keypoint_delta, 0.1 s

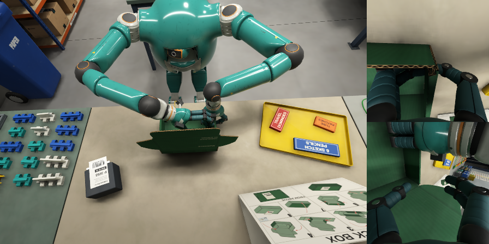R 29 635 301, 79 60 -7, 61 -78 15, 67, tips 0 -42 142, 12 41 143, -12 41 143. L 81 767 377, 7 99 -7, 100 -7 2, 4, tips 0 11 128, 12 -11 129, -12 -11 130. Base. Camera 785, -8 89 45, 100 9 0

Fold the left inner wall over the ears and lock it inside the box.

R543521491533472503506465506t500500500i500500500m500501500 L500501500496500500505500500t500487492i500511494m500513492
